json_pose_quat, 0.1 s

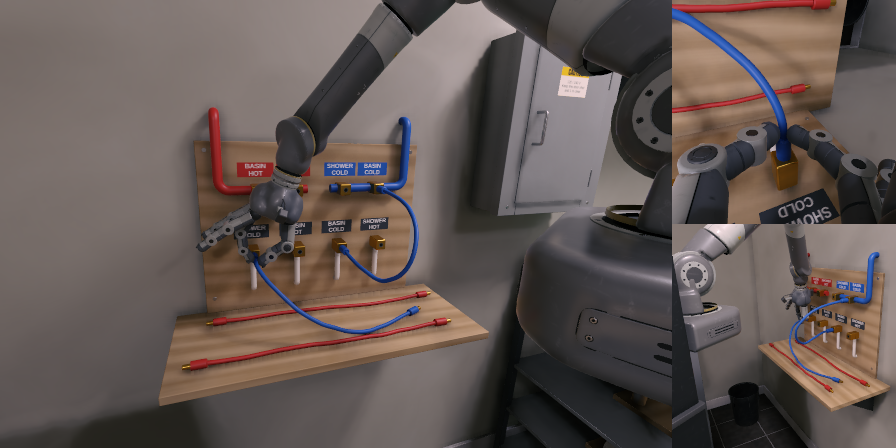R 703 25 174, 30 20 -93, 54 77 34, 6, tips 0 -16 175, 30 114 165, 0 13 177, -30 114 166. Camera 111 442 435, 63 -73 -25, -75 -66 3
{"arm": {"position": [0.703, 0.025, 0.174], "rotation": [0.115, 0.305, 0.934, 0.146], "gripper": 0.006, "thumb": [0.000, -0.016, 0.175], "index": [0.030, 0.114, 0.165], "middle": [0.000, 0.013, 0.177], "ring": [-0.030, 0.114, 0.166]}}

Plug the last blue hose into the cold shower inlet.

{"arm": {"position": [0.701, 0.026, 0.174], "rotation": [0.113, 0.305, 0.934, 0.146], "gripper": 0.017, "thumb": [0.000, -0.021, 0.176], "index": [0.030, 0.124, 0.158], "middle": [0.000, 0.019, 0.178], "ring": [-0.030, 0.123, 0.159]}}
